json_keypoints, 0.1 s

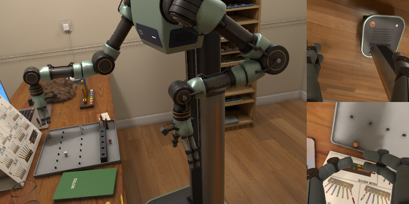R 578 -286 844, -1 -1 -100, -15 99 0, 16, tips 0 -17 130, 12 16 130, -12 16 131. L 132 264 839, 0 -1 -100, 0 -100 1, 126, tips 0 75 145, 12 -74 147, -12 -74 147. Base. Camera 513 1044 1429, -31 -86 -40, -92 38 -9
{"right": {"points": [578.7, -285.0, 963.8, 580.6, -303.6, 843.9, 575.2, -267.7, 843.7], "thumb": [0.0, -17.2, 129.6], "index": [11.5, 16.3, 130.4], "middle": [-11.5, 16.0, 131.1]}, "left": {"points": [132.3, 264.3, 959.1, 131.9, 190.5, 839.6, 131.9, 336.6, 838.6], "thumb": [0.0, 75.1, 145.5], "index": [11.5, -74.1, 146.5], "middle": [-11.5, -74.1, 146.5]}, "base": [0.0, 0.0, 0.000]}

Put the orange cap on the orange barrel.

{"right": {"points": [576.8, -288.8, 963.7, 578.8, -306.8, 843.7, 573.4, -271.1, 843.7], "thumb": [0.0, -17.0, 128.8], "index": [11.5, 16.4, 130.8], "middle": [-11.5, 15.9, 131.2]}, "left": {"points": [130.4, 260.7, 960.5, 130.2, 187.3, 840.7, 130.2, 333.4, 840.3]}, "base": [-0.6, -1.2, 0.000]}
